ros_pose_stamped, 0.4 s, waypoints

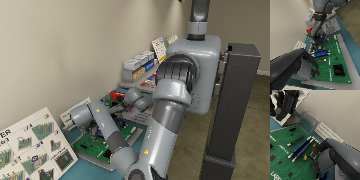R 425 -16 72, 0 3 -100, 100 8 0, 6, tips 17 30 124, 25 63 125, 6 43 75, -13 40 67. L 432 172 117, 0 0 -100, -46 89 0, 0, tips 17 -36 124, 24 -56 125, 6 -44 75, -13 -40 67. Base. Camera -33 741 702, 37 -83 -43, -91 -41 0
right_pose: {position: {x: 0.4246, y: -0.0159, z: 0.0723}, orientation: {x: -0.679, y: -0.734, z: -0.012, w: 0.012}}
right_gripper: {position: 0.0065}
right_thumb: {thumb_x: 0.0173, thumb_y: 0.0300, thumb_z: 0.1235}
right_index: {index_x: 0.0249, index_y: 0.0626, index_z: 0.1248}
right_middle: {middle_x: 0.0056, middle_y: 0.0434, middle_z: 0.0746}
right_ring: {ring_x: -0.0131, ring_y: 0.0404, ring_z: 0.0667}
left_pose: {position: {x: 0.4323, y: 0.1717, z: 0.1169}, orientation: {x: 0.235, y: -0.972, z: 0.000, w: 0.002}}
left_gripper: {position: 0.0000}
left_thumb: {thumb_x: 0.0170, thumb_y: -0.0361, thumb_z: 0.1240}
left_index: {index_x: 0.0243, index_y: -0.0563, index_z: 0.1251}
left_middle: {middle_x: 0.0056, middle_y: -0.0439, middle_z: 0.0754}
left_ring: {ring_x: -0.0131, ring_y: -0.0402, ring_z: 0.0670}
base: {forward: 0.0000, left: 0.0000, turn_left: 0.000}

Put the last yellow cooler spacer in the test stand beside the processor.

right_pose: {position: {x: 0.3676, y: -0.1650, z: 0.0841}, orientation: {x: -0.812, y: -0.584, z: -0.004, w: 0.010}}
right_thumb: {thumb_x: 0.0172, thumb_y: 0.0300, thumb_z: 0.1236}
right_index: {index_x: 0.0246, index_y: 0.0624, index_z: 0.1249}
right_middle: {middle_x: 0.0056, middle_y: 0.0435, middle_z: 0.0748}
right_ring: {ring_x: -0.0132, ring_y: 0.0406, ring_z: 0.0665}
left_pose: {position: {x: 0.4321, y: 0.1716, z: 0.1170}, orientation: {x: 0.235, y: -0.972, z: 0.000, w: 0.001}}
left_index: {index_x: 0.0244, index_y: -0.0561, index_z: 0.1251}
left_middle: {middle_x: 0.0056, middle_y: -0.0439, middle_z: 0.0757}
left_ring: {ring_x: -0.0131, ring_y: -0.0400, ring_z: 0.0674}
